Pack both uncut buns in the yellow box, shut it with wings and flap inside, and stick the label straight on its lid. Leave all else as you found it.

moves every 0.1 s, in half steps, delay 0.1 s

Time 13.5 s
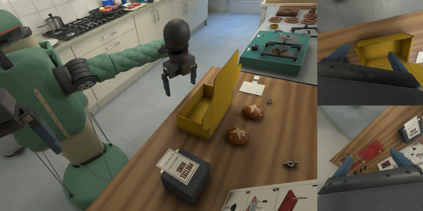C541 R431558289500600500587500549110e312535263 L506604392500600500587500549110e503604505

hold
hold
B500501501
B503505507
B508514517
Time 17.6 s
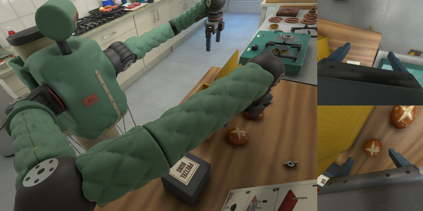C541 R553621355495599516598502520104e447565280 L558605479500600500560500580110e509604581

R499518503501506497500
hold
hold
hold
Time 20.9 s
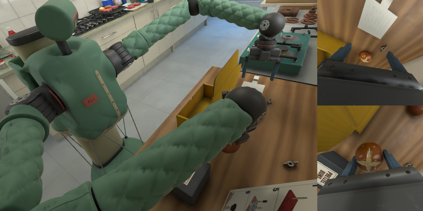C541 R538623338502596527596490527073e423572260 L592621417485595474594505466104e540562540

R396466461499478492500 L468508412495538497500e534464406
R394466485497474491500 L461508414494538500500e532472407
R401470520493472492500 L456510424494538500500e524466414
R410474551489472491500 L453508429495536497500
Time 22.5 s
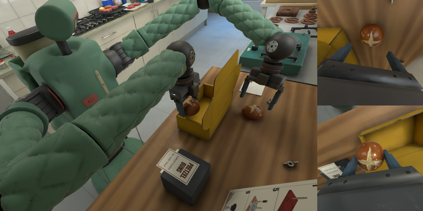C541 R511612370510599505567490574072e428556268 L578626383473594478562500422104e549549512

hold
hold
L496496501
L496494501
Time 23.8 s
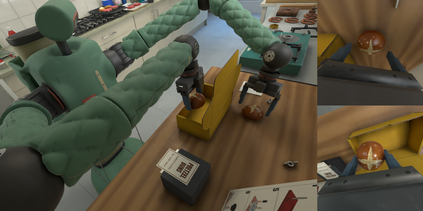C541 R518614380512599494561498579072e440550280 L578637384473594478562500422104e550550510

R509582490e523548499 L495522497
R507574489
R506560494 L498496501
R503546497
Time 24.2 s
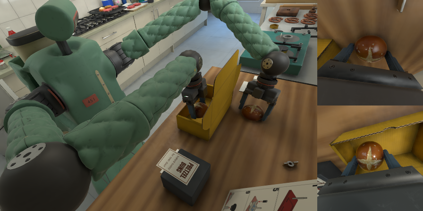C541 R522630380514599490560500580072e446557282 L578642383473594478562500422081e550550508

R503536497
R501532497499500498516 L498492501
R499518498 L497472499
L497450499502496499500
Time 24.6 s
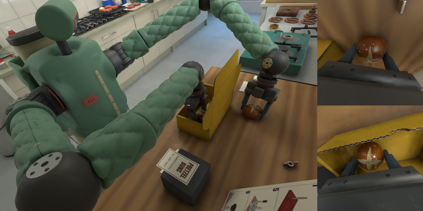C541 R523638380514599490560500580072e448562282 L578642384473594478562500422073e550550509

L498440501502484499500
R498490501 L499444503502472499500
R494470502 L501448504504466501500
R491446505e495478504 L504450505504464501500
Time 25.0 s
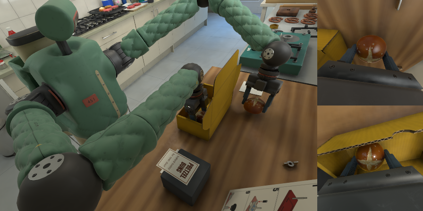C541 R523640380514598489560500580086e448562282 L578632384476594476570500429073e548545511

R485420507e489460506 L504450507504462501500
R482404510e487456506 L506450511504462499500
R469396508e479454501 L506450513504462499500
R457400504e473458494 L506452513504462501500
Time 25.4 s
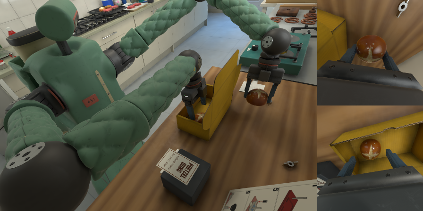C541 R522628381514598489560500580088e445554283 L579624385481595474585503447072e543539514

R449402500e467460490 L507452515504462501500
R449410498e468464492 L507452515504464501500
R458430499e475472494 L508454516504464499500
R470448499e484482495 L508452518504462499500
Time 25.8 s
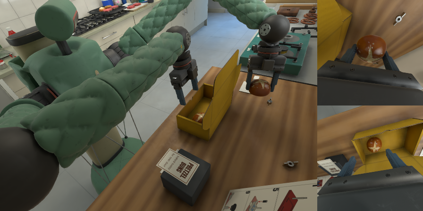C541 R512605382515598489560500580088e437544281 L581613388489595472597504476072e539532518

R483472499e495496497 L506452519504462501500
Re504506499 L506454519504462501500
L506454519504462501500
L504452520504462499500
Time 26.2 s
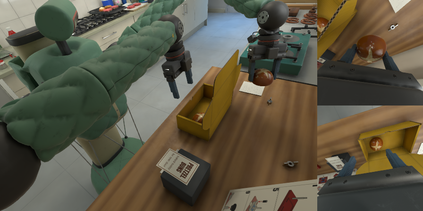C541 R508599382514598489560500580088e434540280 L584604392496596473600505503072e533525520

L503454520504464501500
L503450520504462501500
L502452518504462501500
L502450518504462499500
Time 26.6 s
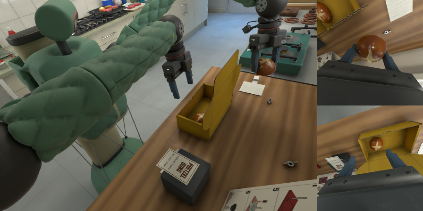C541 R508599382514598489560500580088e434540281 L585595396503597476595505530072e527518521

L501450521504462499500
L500450519504462501500e485478492
L500448519504462501500e494492496
L500448519504462501500e494492494
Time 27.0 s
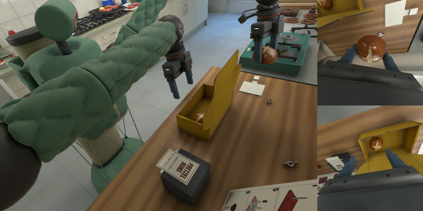C541 R508599382514598489560500580088e434540281 L586587400509597479585503552072e520511522

L498448520504462501500e494492496
L498448518504462501500e498494494
L498448518504462501500e495490491
L498448518504462501500e497492491
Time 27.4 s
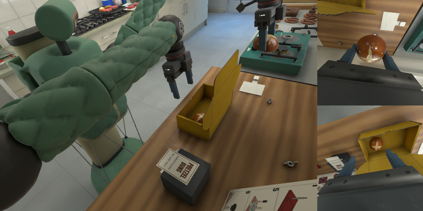C541 R508599382514598489560500580088e434540281 L586577404513598485568502574072e518509523

L498448518504464499500e502498493
L497452516502468499500e501494489
L498464513503474501500e502494487
L496472508503482501500e508500487
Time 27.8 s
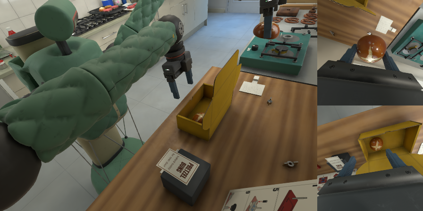C541 R508599382514598489560500580088e434540281 L586567408516598491546500589072e515507524

L497484505502490499500e513506489
Le511506490
hold
hold
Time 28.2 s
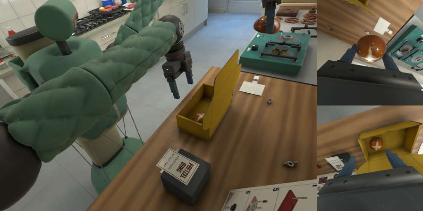C541 R508599382514598489560500580088e434540281 L587563410517598494535499594072e515507524

hold
hold
L495496497
hold
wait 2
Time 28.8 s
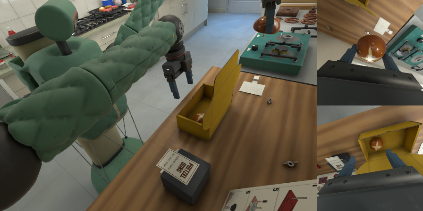C541 R508599382514598489560500580088e434540281 L586563409517598494535499594072e515506524

B497501499
B489504494
B477507486
B465511478
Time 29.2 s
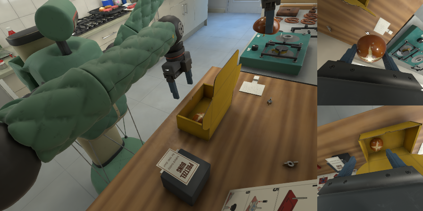C541 R507599382514598489560500580088e432540282 L586563409516599494536499593072e515507524

B453514471
B446517466
B439519462
B437520461
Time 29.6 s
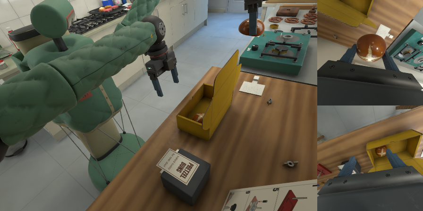C541 R491599388513598488566500575088e409540293 L571562409516598493543499590072e510506530

B436521461
B438520462
B443518465
B451515470
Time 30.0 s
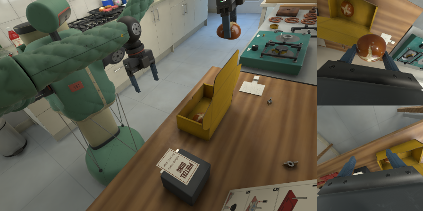C541 R473599397512598487573500568088e378540313 L555562410515598491552499586072e505507536

B461512475
B472508483
B485504491
hold
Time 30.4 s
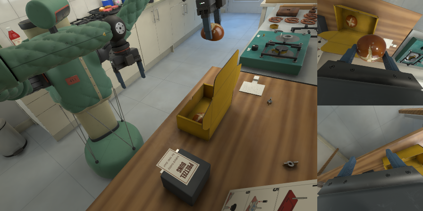C541 R457599406511598486579500561088e359541328 L540562412515598490559499581072e502506540

hold
hold
hold
R497494503500498500460 L493496504
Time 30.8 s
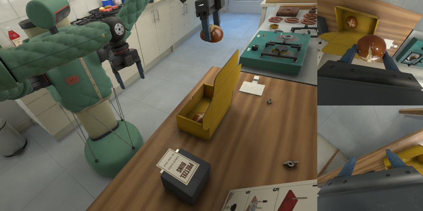C541 R457599406511598486579500561088e358541329 L539563411514599490559499580072e502506540

R508494491499492498460 L493518498
R522494478499482498460 L494546489
R535492465499472496469 L494576483
R543490458499464496500 L492594482
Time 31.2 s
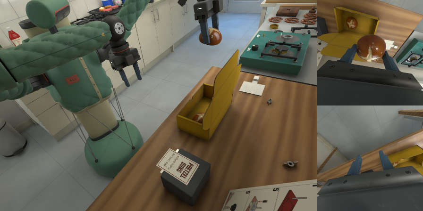C541 R459598404512598486575500566043e358542328 L538567411514598490559499580072e502507540

R547488457498462494500 L489602480
R549486456498460494500e506534487 L487602481
R547486457498460494500e507532489 L489600480
R547488457499460496500e509534490 L489600480
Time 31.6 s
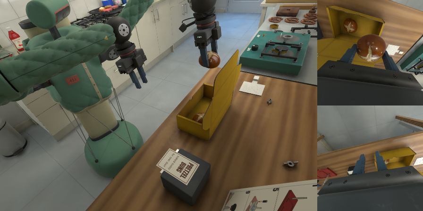C541 R468597396518598489558498581030e358548325 L538586407514598490559499581072e507511535

R549488456501460496500 L492604482498500501500
R549486456500460494500 L496604482
R547486457498462494500 L503598484e548560461
R547486459498462494500 L504592488e549566464
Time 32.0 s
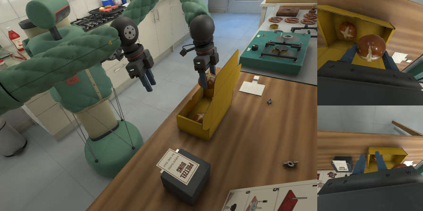C541 R480595386523597496529497596030e359554323 L537611402514598490559500581072e512516527

R549486458499460496500 L509586495e540556463
R547486459501460496500 L508574493
R545482458500460494500 L506560494
R545486458500460494500 L504546494
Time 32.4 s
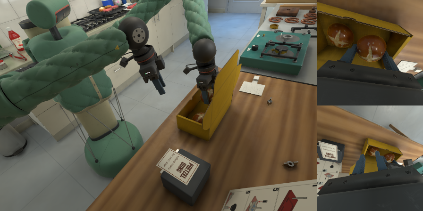C541 R490592377526596503501497600030e362560323 L539630400514598490559500581072e519526523

R545484459498462494500e535526509 L503536497
R545486459499462496500e538524513 L501530497500500500515
R545484459501460496500e543526515 L500518500
R543486458501460496500e546530516
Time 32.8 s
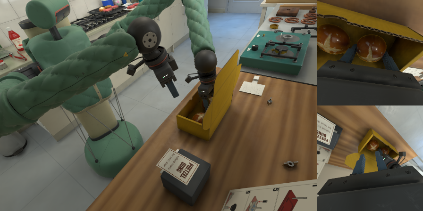C541 R500590368527596511472497596030e368564324 L540639399514598490559500581072e521529519

R541488459501462496500e544526519
R540490461501462496500 L496490501
R541494459501460496500 L492470503
R539496459498460494500 L489444506
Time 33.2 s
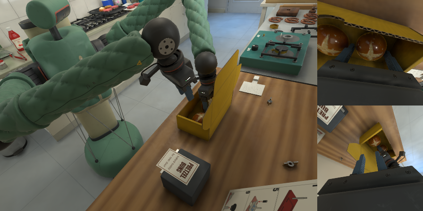C541 R510588359525595519446497584030e375568327 L540640399514598490559500581087e521529518

R537502460498462494500 L486418509
R532504464499466496500 L485404511499502498500
R526506470501472497500 L487404511497512499500
R517504482501480497500 L492418513497524499460
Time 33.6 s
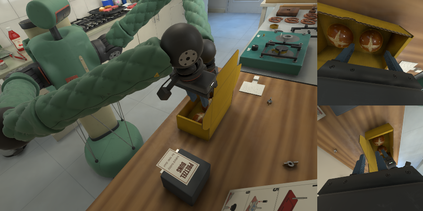C541 R518589351522594526425499567030e384572332 L538626400514598489560500580087e518524524

R508504491499490498500 L501436515496534501460
L506444519496538499460
L514454523496538499467
L517454524496540499500
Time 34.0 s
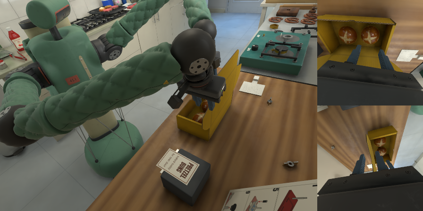C541 R521590348520594528419499559030e388573334 L538612403512598484575502566047e518526535

L522456522496538499500
L524456521496538499500
L527454516496538499500
L529452516496538499500
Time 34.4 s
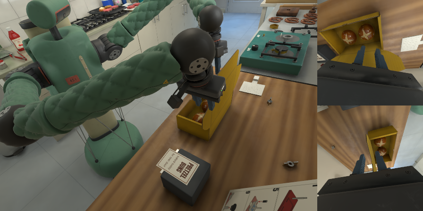C541 R521590348520594528419500559030e388573334 L542604408507597478589503545029e519533545

L529450511495540497500
L530452509495538497500
L532454506496538499500
L531462504496538499500
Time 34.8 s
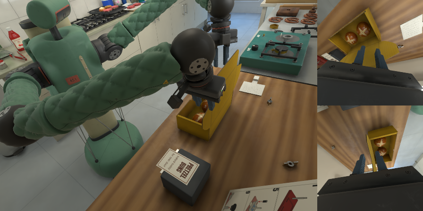C541 R521590348520594528420500559030e387573334 L549595410501596474598504518029e521538549

L530468502496540499500
L530478501495540497500
L530488501495540497500
L530496502496538499500
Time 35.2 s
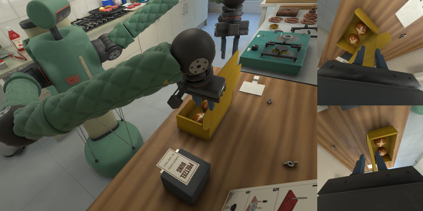C541 R521590348520594528420500559030e387573334 L557588411493595471599504486029e523541549

L530502502496538499500
L528506503495538497500
L525506504495538497500
L523504505496536499500
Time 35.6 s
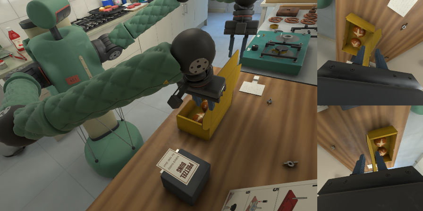C541 R521590348520594528420500559030e387573334 L563588411485595471592502460029e525544546

L516500503496528499500
L509500503497518499500
hold
L499496503500502500500
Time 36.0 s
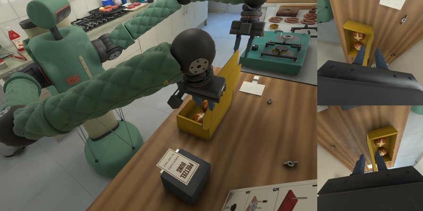C541 R521590348520594528420500559030e387573334 L568590412480594472581500442029e527547544

hold
hold
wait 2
R496496499 L496496499
hold
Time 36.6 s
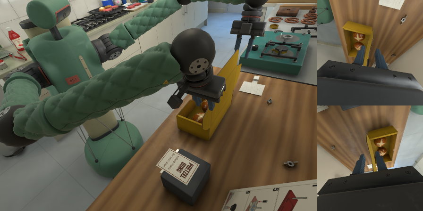C541 R521590348520594528420500559030e387573334 L568590412479594472581500441029e527547544

hold
hold
R502520506e518512511 L493518492500502500500
R508544510e520524510 L488542483
